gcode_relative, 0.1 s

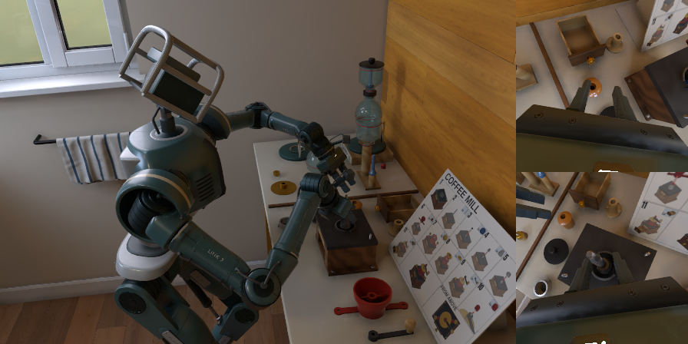R 502 47 135, 39 48 -79, 78 -62 0, 38. L 511 255 113, 59 -24 -77, -37 -93 1, 40. Base. Camera 485 -1078 933, -17 85 -50, 98 17 -6

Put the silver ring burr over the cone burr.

T1 G91 G1 X-5.4 Y-6.0 Z8.0
